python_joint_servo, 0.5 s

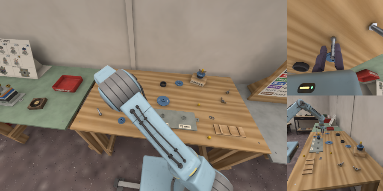R joints -60 52 -21 78 4 64 -31, 467 459 48, -1 0 -100, -73 68 1, 22. Torso joints 509. Base. Camera 17 194 653, 65 8 -76, 12 -99 0
arm.servo_j([-1.048, 0.905, -0.369, 1.363, 0.067, 1.109, -0.534])
arm.gripper.move(0.022)
torso.move(0.509)
base.move(0.000, 0.000, 0.000)

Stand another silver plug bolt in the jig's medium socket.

arm.servo_j([-1.048, 0.904, -0.369, 1.366, 0.067, 1.107, -0.534])
arm.gripper.move(0.000)
